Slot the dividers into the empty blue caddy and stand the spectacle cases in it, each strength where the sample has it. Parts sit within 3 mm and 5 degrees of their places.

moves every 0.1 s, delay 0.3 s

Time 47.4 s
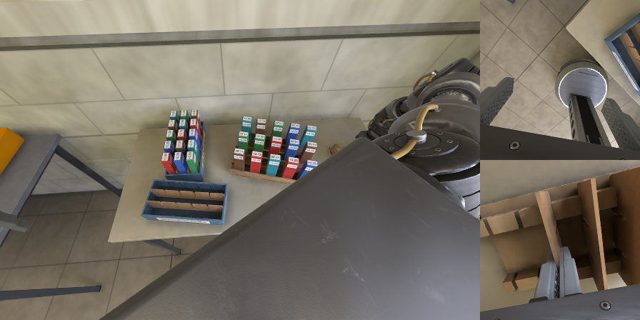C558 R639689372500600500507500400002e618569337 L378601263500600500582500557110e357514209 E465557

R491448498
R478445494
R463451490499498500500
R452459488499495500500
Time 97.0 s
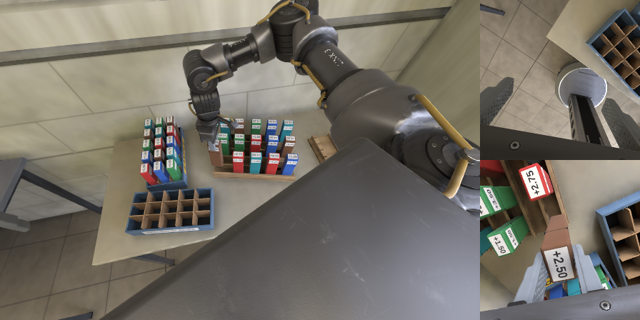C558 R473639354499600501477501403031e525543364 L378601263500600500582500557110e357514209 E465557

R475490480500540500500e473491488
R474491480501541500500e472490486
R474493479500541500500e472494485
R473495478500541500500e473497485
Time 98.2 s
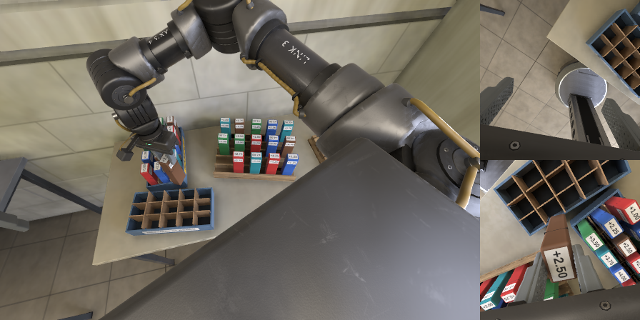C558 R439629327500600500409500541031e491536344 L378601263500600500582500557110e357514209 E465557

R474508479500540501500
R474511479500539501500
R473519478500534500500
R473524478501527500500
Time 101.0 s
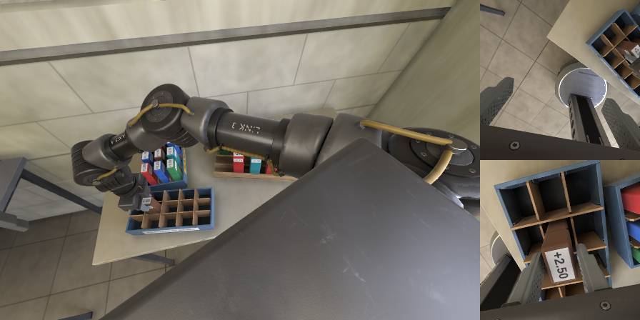C558 R415667308500600500493500600039e468569317 L378601263500600500582500557110e357514209 E465557

R514467508
R529469518500501500500e524475539
R543476527499502500500e535479549
R552482532499503500500e542482551
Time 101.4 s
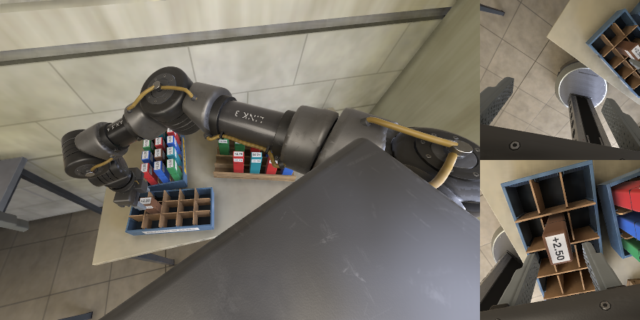C558 R419654310500600501493499600058e472561324 L378601264500600500582500557110e357514209 E465557

R555488533
R556491534500502499500
R555494533500503499500
R553496532500503499500
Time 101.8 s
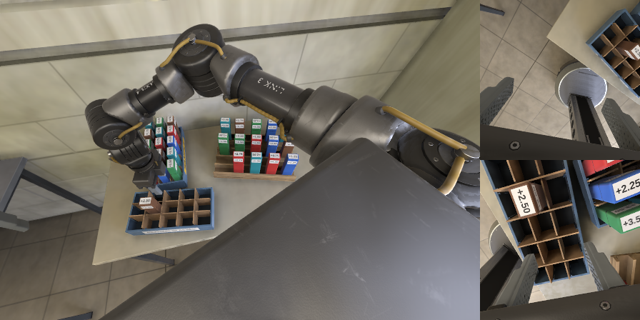C558 R438647321499600500496500600058e488553344 L378601263500600500582500557110e357514209 E465557

R555498533499503499500e554493529
R555499534499503500500
R555501533500503500500
R555504533500503499500
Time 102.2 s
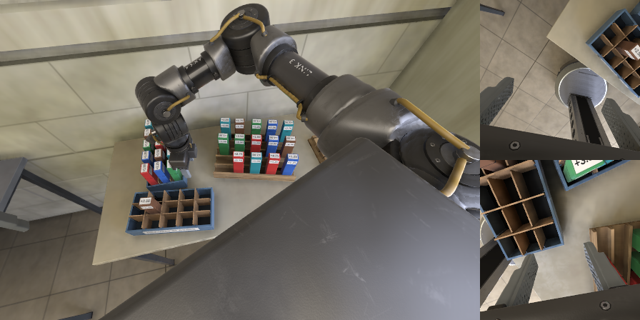C558 R461645336500600500500500600058e511551359 L378601263500600500582500557110e357514209 E465557

R553508532500502499500
R550512530500502499500e551503509
R543515527500502500500
R530517518
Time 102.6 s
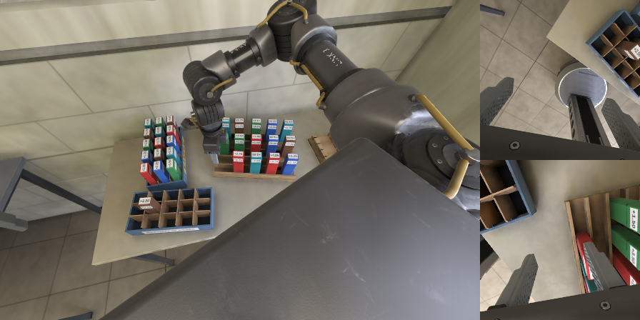C558 R484646350500600500504500600058e535550366 L378600263500600500582500557110e357514209 E465557

R517517509
R506510504
hold
hold
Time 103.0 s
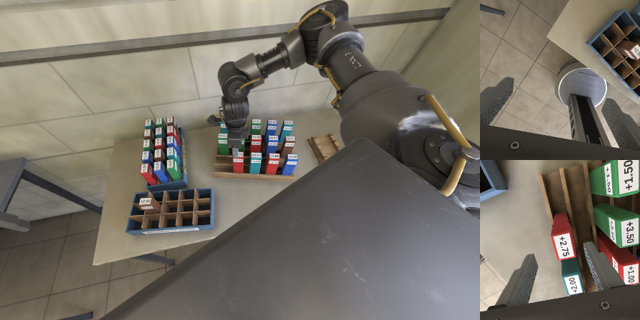C558 R497654358500600500506500600058e549555367 L378601263500600500582500557110e356514209 E465557

hold
R501507500
R502516500500500500485
R501522500
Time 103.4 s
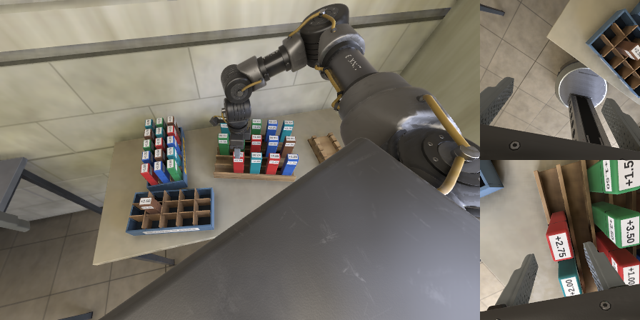C558 R498655358500600500506500600058e550555368 L378602263500600500582500557110e357514209 E465557

R500522500
R500519499
R500515499
hold
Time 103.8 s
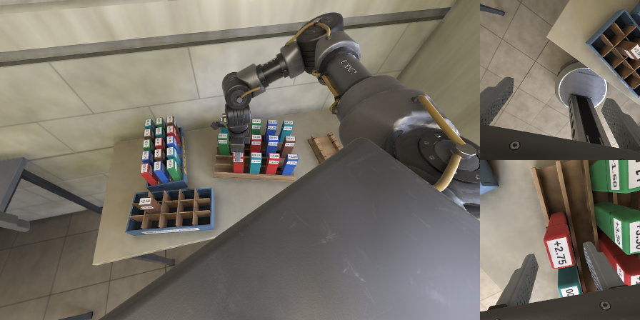C558 R498663358500600500506500600044e549561367 L378602263500600500582500557110e357514209 E465557

R501502500
hold
R500500500500500500484
hold
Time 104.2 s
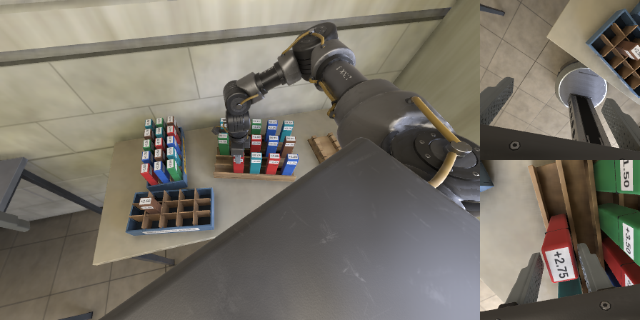C558 R498667358500600500506500600043e548564367 L378602263500600500582500557110e357514209 E465557

hold
hold
R500500500500500500493
hold
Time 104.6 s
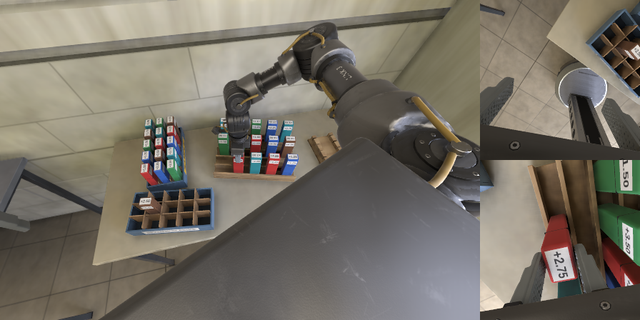C558 R498667358500600500506500600031e548564367 L378602263500600500582500557110e357514209 E465557

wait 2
R500489500e499491501
R500478500e502482502
R499467499
R496461496
R485459488
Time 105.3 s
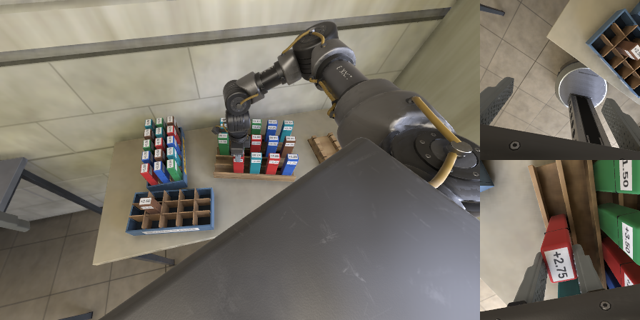C558 R498664358500600500506500600031e549560367 L378601263500600500582500557110e357514209 E465557

R472461480500499500500
R463465473500498499500e461478496
R458469470500498499500e454477493
R455471467500497500500e449471488
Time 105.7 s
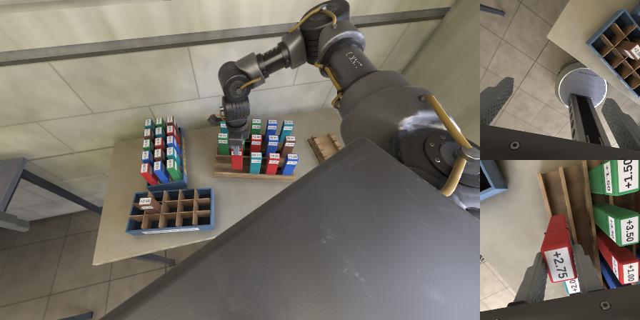C558 R494648355500600500506500600031e544550367 L378601263500600500582500557110e356514209 E465557

R455474467500497500500e450470485
R456477466500497500500e450477481
R455478467500497500500e454483480
R454480467500497500500e453487476
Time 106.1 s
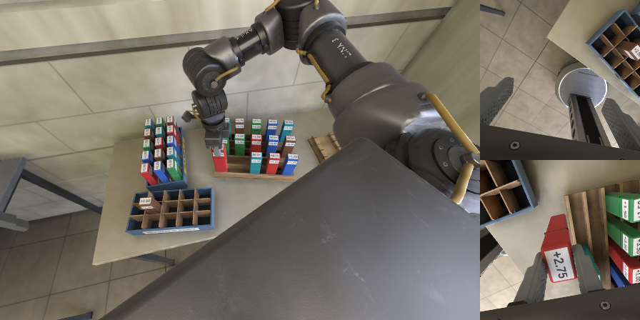C558 R476635342500600500502500600031e524539362 L378601263500600500582500557110e357514209 E465557

R453481466499497501500e454479470
R452483465500497501500e454479466
R453486466500497500500e457487465
R455492466e459496465
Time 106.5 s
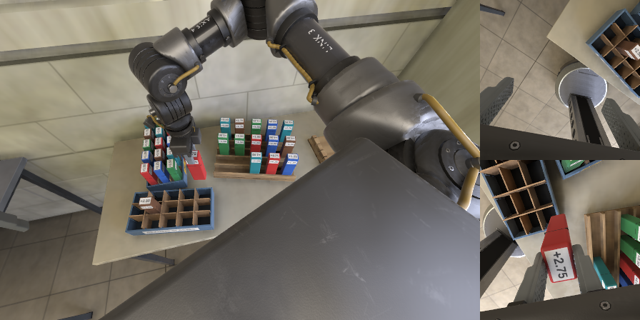C558 R454625325500600500497500600031e503531352 L378601263500600500582500557110e357514209 E465557

R461499470500498501500
R473506480
R485511489
R494508497
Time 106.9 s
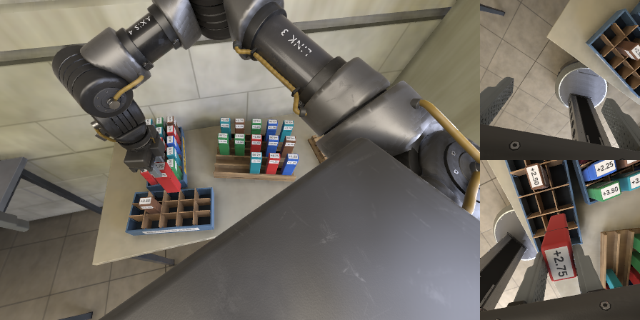C558 R437621313501600500494500600031e486528337 L378601264500600500582500557110e357514209 E465557

R499502500500500500500
hold
hold
R501511499
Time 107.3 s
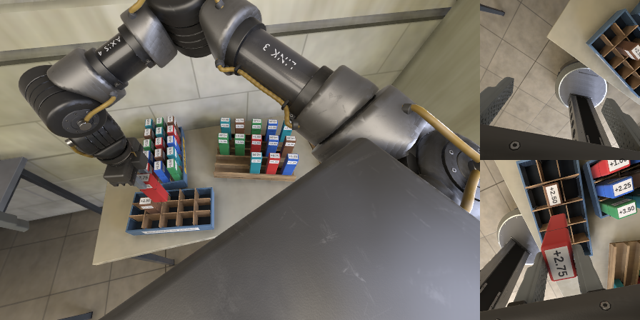C558 R431624309500600500493500600031e482531334 L378601263500600500582500557110e357514209 E465557

R501525500
R501540500
R500550501
R500558501e492539497
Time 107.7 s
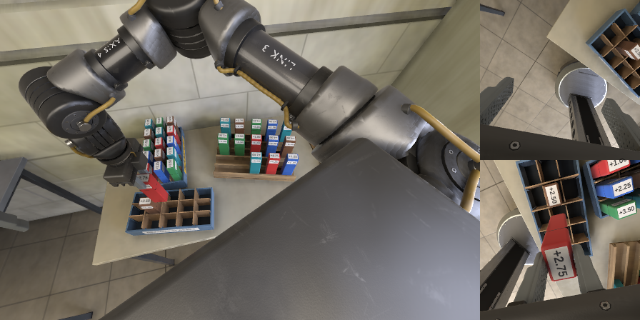C558 R431627309500600500493500600031e480534334 L378601264500600500582500557110e357514209 E465557

R501559500500500500500
R501552499
R501542499
R500528500
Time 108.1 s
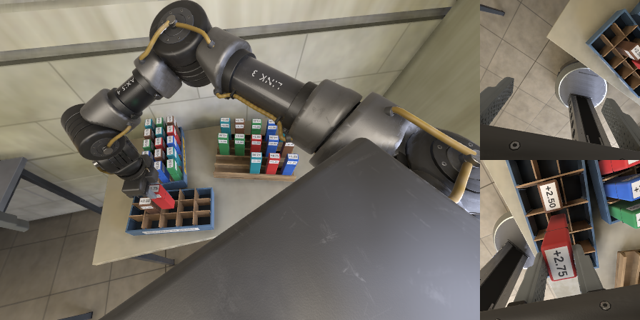C558 R431653309501600500493500600031e477551332 L378602263500600500582500557110e357514209 E465557

R500518500
R500508500e501511500
R501503500500500500510e504509503
R500500500500500500508
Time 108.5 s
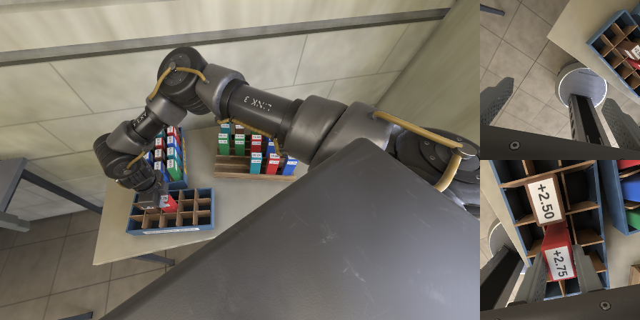C558 R431666309501600500493500600031e476562331 L378602263500600500582500557110e357514209 E465557

R500500500
hold
hold
hold
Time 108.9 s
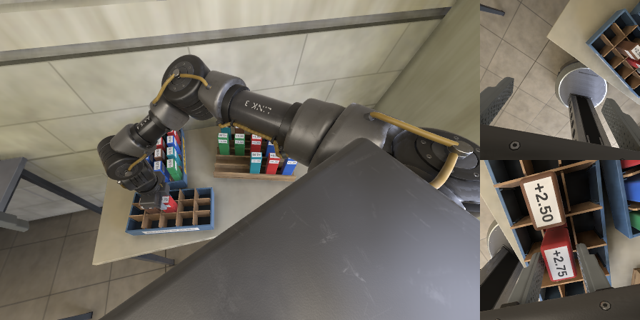C558 R431667309501600500493500600039e477564331 L378601263500600500582500557110e357514209 E465557

hold
hold
R501488500
R501476501500500500519
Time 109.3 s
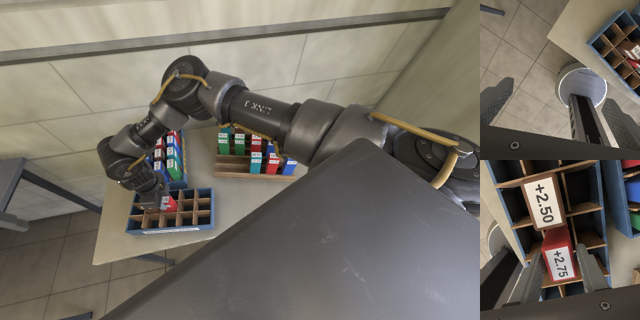C558 R431667309501600500493500600039e477564331 L378601263500600500582500557110e357514209 E465557

R506467509
R513465519
R523469535500502500500
R531477546e536478535
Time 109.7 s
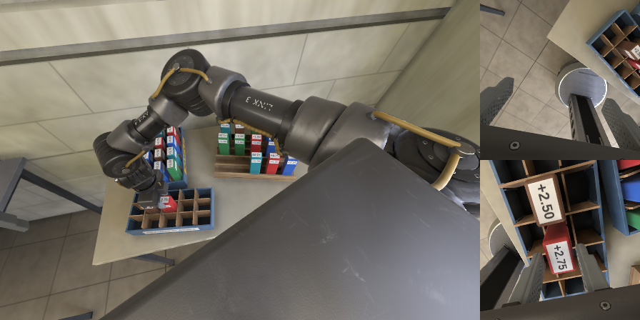C558 R431660309501600500493500600039e479558334 L378601263500600500582500557110e357514209 E465557

R536484554500503500500e542481536
R537489555500503500500e544486533
R537493555500503500500e543489528
R537495555500503500500
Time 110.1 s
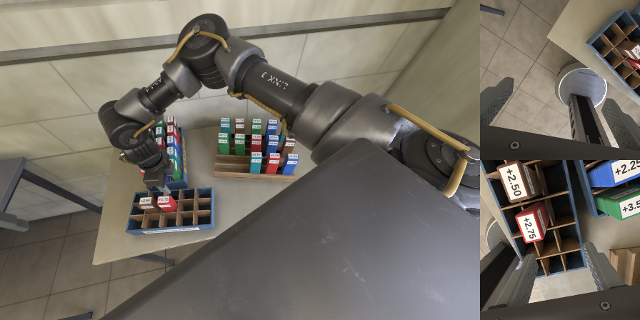C558 R442648325500600500495500600058e493548348 L378601263500600500582500557110e357514209 E465557

R537497554500503500500
R537499555500503500500
R537503556500504499500e536497514
R536506554500504499500
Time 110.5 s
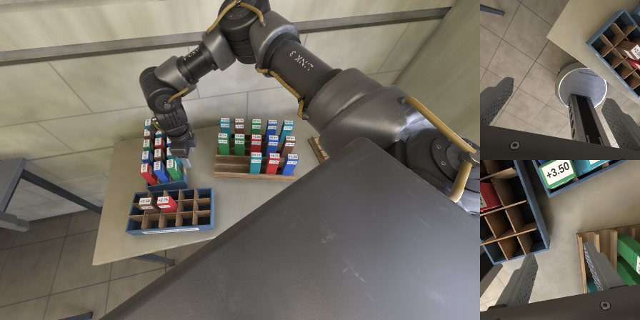C558 R457645348500600500500500600058e512545359 L378601263500600500582500557110e357514209 E465557

R534511551
R530516545500502500500
R521518531
R511517517
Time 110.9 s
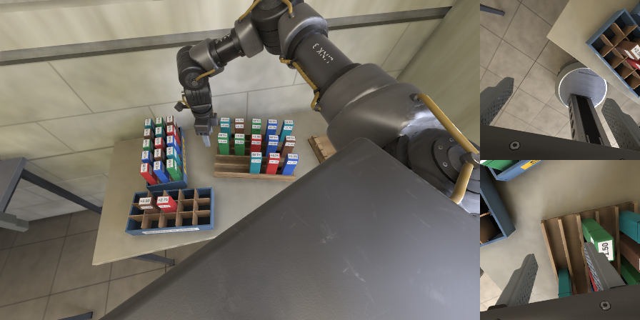C558 R473647372500600500505500600058e526546364 L378601263500600500582500557110e357514209 E465557

R504511506
hold
hold
hold
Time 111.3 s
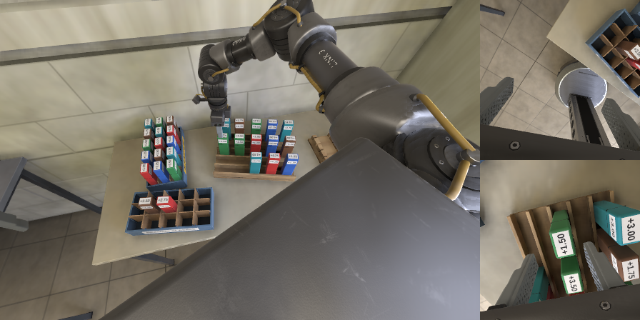C558 R481654383500600499506501600058e529551365 L378601263500600500582500557110e357514209 E465557

R500508500
R501516500501500500485
R501522500e494513499
R500522500
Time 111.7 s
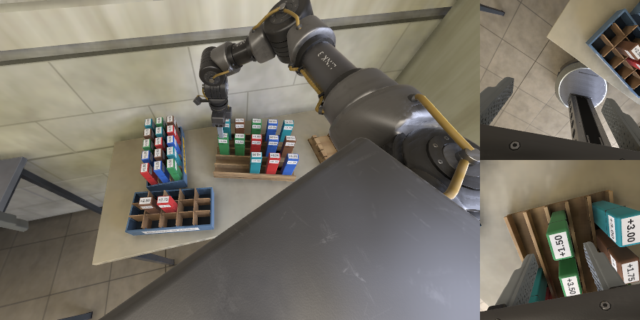C558 R481654383500600500506500600058e529552365 L378601264500600500582500557110e357514209 E465557

R500519500
R500515499
R500507500
hold
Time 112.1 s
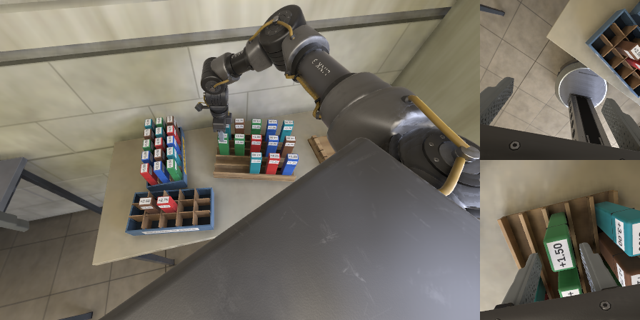C558 R481664383500600500506500600043e527558364 L378601263500600500582500557110e357514209 E465557

hold
R500500499500500500484
hold
hold
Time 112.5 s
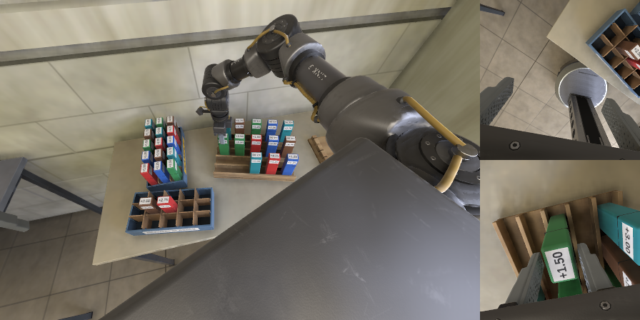C558 R481667383500600501506499600043e526559364 L378601263500600500582500557110e357514209 E465557

hold
hold
hold
R500500500500500500493
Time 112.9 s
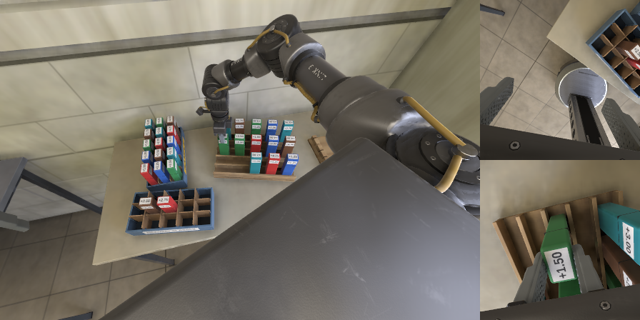C558 R481667383500600501506499600031e526560364 L378601263500600500582500557110e357514209 E465557

R500500500500500500504
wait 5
R500488500
R500476500
R498462498
R496456493500497500500
R487455484500486500500
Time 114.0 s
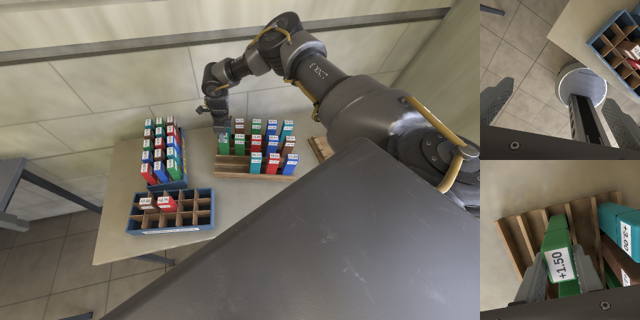C558 R481662383500600501506499600031e528556364 L378601263500600500582500557110e357514209 E465557

R479461475499474500500
R477470472499465500500
R478477474500460499500
R480482475500459499500e481479491
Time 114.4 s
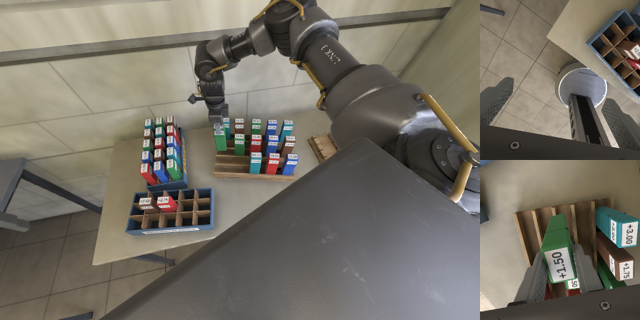C558 R474643376499600500480499598031e527544364 L378601263500600500582500557110e357514209 E465557

R481484477499459500500e481479490
R482485477499459500500e481480489
R481485476500460500500e481484489
R481486475500459500500e484491491
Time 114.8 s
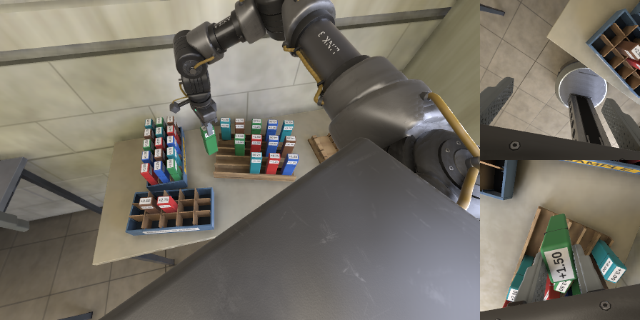C558 R467636366500600500433500574031e520534361 L378601263500600500582500557110e357514209 E465557

R480487476500459500500
R481489476499459500500
R480488477499459500500
R481489476500459500500
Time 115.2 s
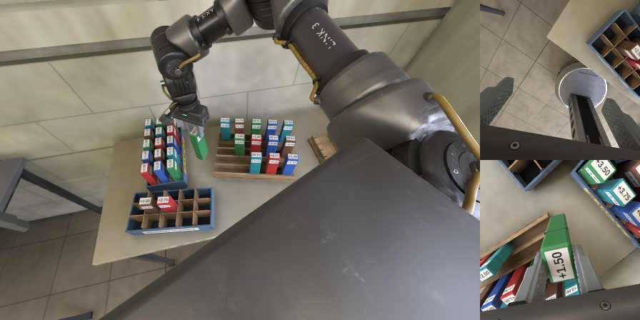C558 R459630356500600500403500523031e512529356 L378601263500600500582500557110e357514209 E465557

R481490476500459500500
R481490476500459500500
R480491476500459500500e479485480
R480492476500459500500e478485478
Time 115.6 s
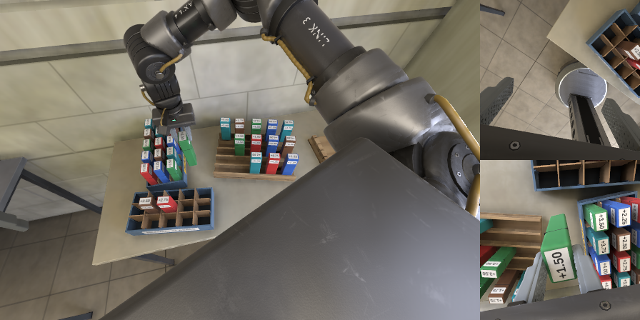C558 R449625345500600500410500456031e504523350 L378601263500600500582500557110e357514209 E465557

R481493476499459500500e480487479
R481493476499459500500
R481495476500459500500e482495481
R480498475500462501500e482501483
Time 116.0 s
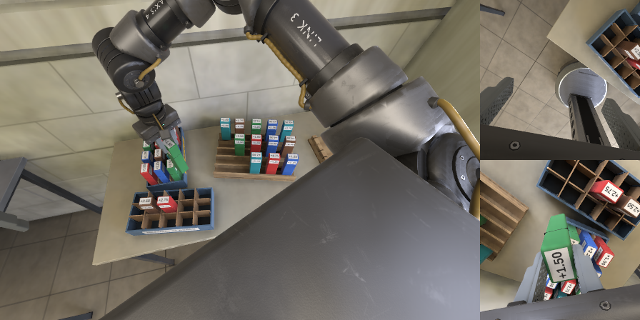C558 R441622334500600500452500412031e495518341 L378601263500600500582500557110e357514209 E465557

R479501474500466500500e481508485
R483506479500478500500e484513490
R489511486500491500500e488514494
R494509494
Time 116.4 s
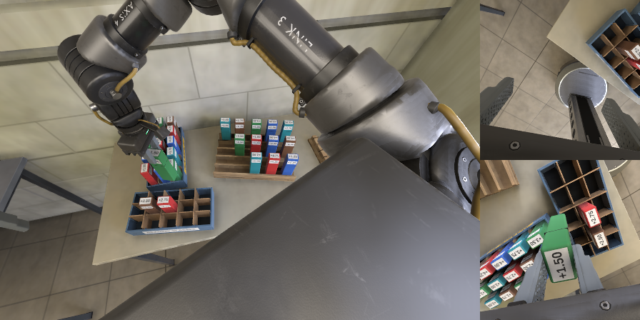C558 R433621325500600500498500400031e486518333 L378601263500600500582500557110e357514209 E465557

hold
R501500500500500501500
hold
R501499500
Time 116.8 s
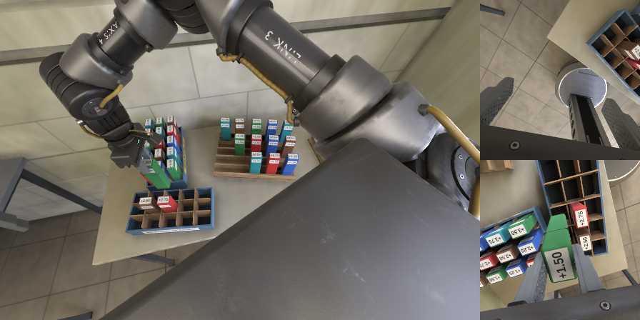C558 R430624321500600500506500400031e483521331 L378601263500600500582500557110e357514209 E465557

hold
hold
R500511500
R500525500e495524506
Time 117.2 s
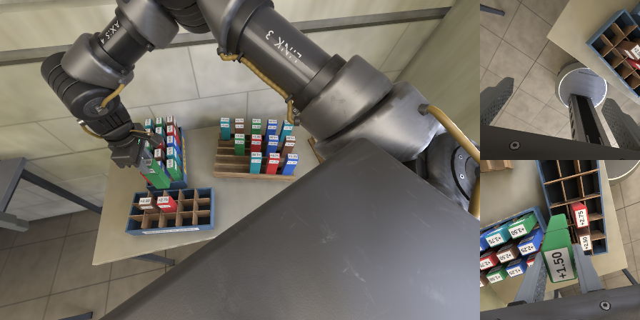C558 R430624321500600500507500400031e483521332 L378601263500600500582500557110e357514209 E465557

R501541500e494538509
R500551501e494548509
R500560500e492555504
R500559500e494554502
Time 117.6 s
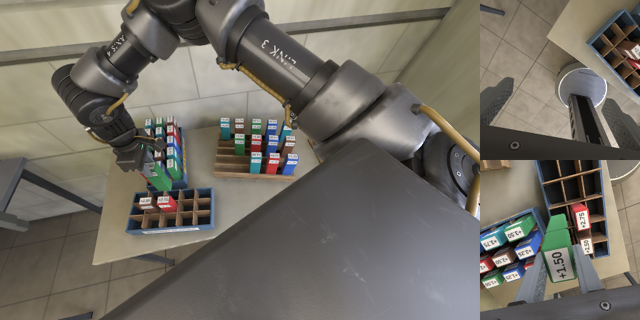C558 R430637321500600500507500400031e481530334 L378601264500600500582500557110e357514209 E465557

R501551499e497549500
R501542499e499540498
R500529499e500527497
R500517500e500517498
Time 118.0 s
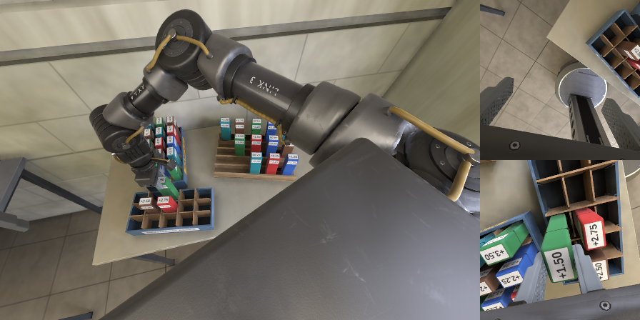C558 R430658321500600500506500400031e479553335 L378601263500600500582500557110e357514209 E465557

R500508500e501512500
R500503500500500500510e502507501
R501501500500500500508
R500500500
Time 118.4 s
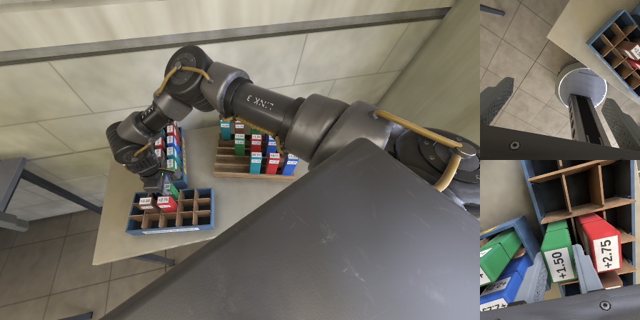C558 R430667321500600500506500400031e479562334 L378601263500600500582500557110e357514209 E465557

hold
hold
hold
R500488500
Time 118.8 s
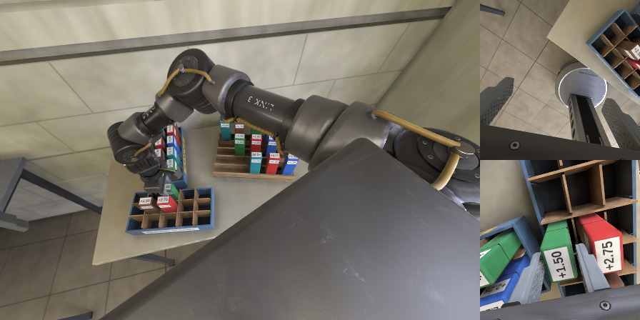C558 R430667321500600500506500400039e479563334 L378601263500600500582500557110e357514209 E465557

R501476501500500500519
R505468507
R510466515
R519470531500501500500
R528477546500502500500
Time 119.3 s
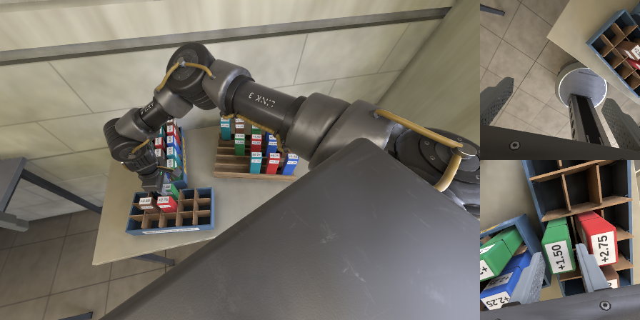C558 R431661322500600500506500400039e481556337 L378601263500600500582500557110e357514209 E465557

R533483554499502500500
R534488555499502499500
R533491555500503499500
R533494555500503500500
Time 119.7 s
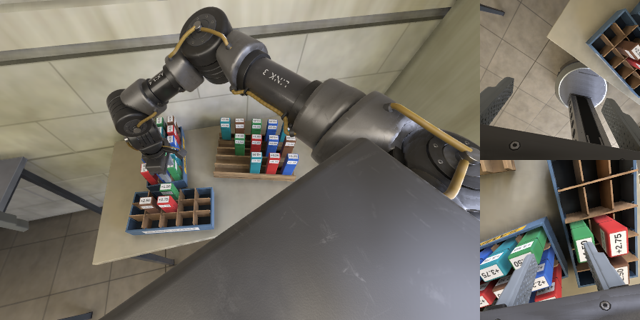C558 R440649337499600500505500400058e494547349 L378601264500600500582500557110e357514209 E465557

R533495554500503500500
R534497555
R534500556500502500500
R534502557500503500500
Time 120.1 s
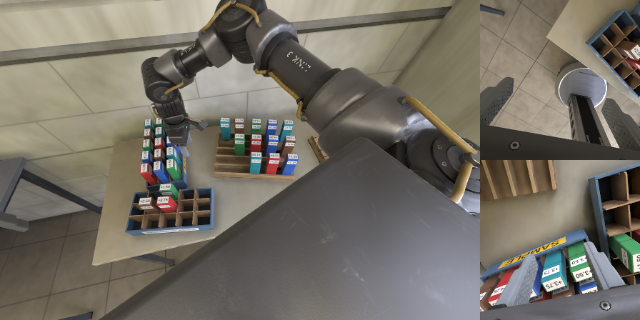C558 R454645360499600500501500400058e509544357 L378601263500600500582500557110e357514209 E465557

R534504556500503499500e518514508
R533507554501503499500e513519506
R531511551e506521503
R527514545501502500500e499524499
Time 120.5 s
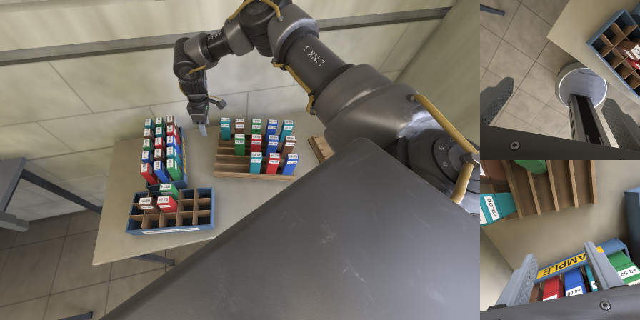C558 R468645384500600499497499400058e518547362 L378601263500600500582500557110e357514209 E465557

R518518531e493526497
R509517516
R503511506
hold
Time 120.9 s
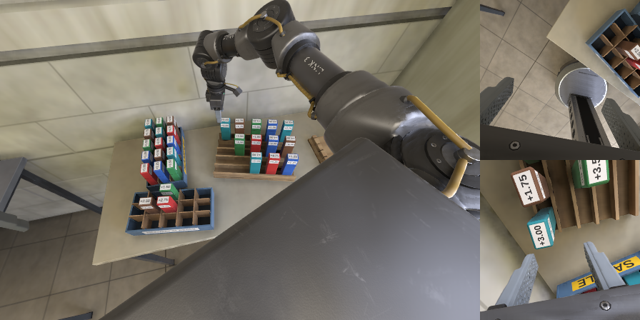C558 R481651404500600500494500400058e519557362 L378601263500600500582500557110e357514209 E465557

hold
hold
R500508501
R500516501500499500485
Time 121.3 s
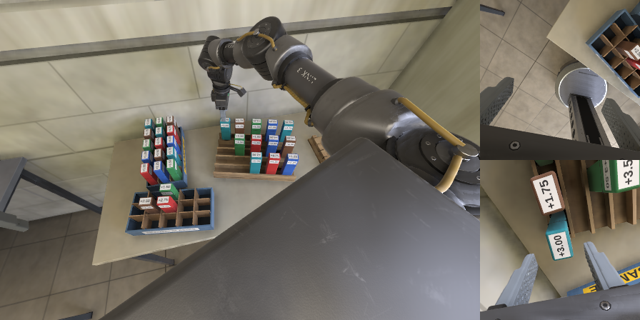C558 R483655407500600500494500400058e518560361 L378601263500600500582500557110e357514209 E465557

R499522500
R499523500
R500520500
R500514500
